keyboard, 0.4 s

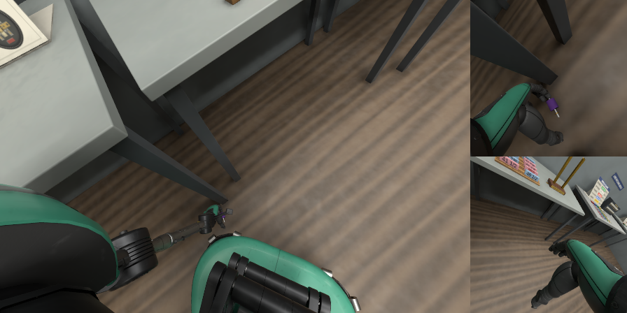R 415 88 -19, 1 100 0, 1 0 100, 96, tips 15 -12 123, 21 106 124, 4 106 125, -13 107 122, -28 104 102. L -263 907 54, 13 93 -33, 36 -36 -86, 76, tips 15 -1 124, 24 -92 125, 6 -92 125, -10 -40 66, -21 -39 60. Base. Head 24 38. Camera 959, -19 90 39, 98 21 0

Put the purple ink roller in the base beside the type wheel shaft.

L> a1 f3 w1 e1 x1
